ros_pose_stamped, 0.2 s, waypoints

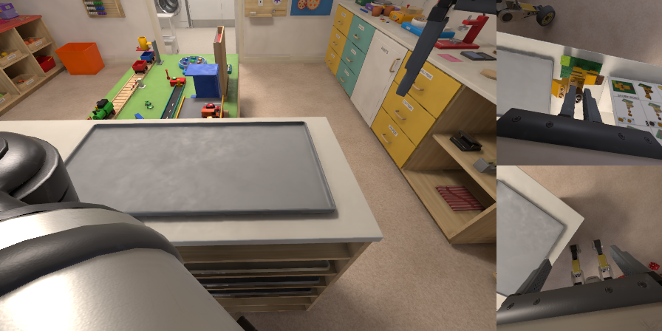R 404 8 317, 0 0 -100, 0 -100 0, 110. L -86 673 219, 0 0 -100, -64 77 0, 14. Base. Head 40 46. Camera 102 52 430, 53 45 -72, 64 -76 0
right_pose: {position: {x: 0.4035, y: 0.0082, z: 0.3169}, orientation: {x: 1.000, y: 0.000, z: 0.000, w: 0.000}}
right_gripper: {position: 0.1100}
left_pose: {position: {x: -0.0857, y: 0.6729, z: 0.2189}, orientation: {x: 0.338, y: -0.941, z: 0.000, w: 0.000}}
left_gripper: {position: 0.0143}
base: {forward: 0.0000, left: 0.0000, turn_left: 0.000}
head: {pan: 0.701, tilt: 0.800}

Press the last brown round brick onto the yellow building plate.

right_pose: {position: {x: 0.4034, y: 0.0077, z: 0.3169}, orientation: {x: 1.000, y: 0.000, z: 0.000, w: 0.000}}
left_pose: {position: {x: -0.0842, y: 0.6742, z: 0.2129}, orientation: {x: 0.338, y: -0.941, z: 0.000, w: 0.000}}
left_gripper: {position: 0.0003}
base: {forward: 0.0001, left: 0.0000, turn_left: 0.000}
head: {pan: 0.698, tilt: 0.800}
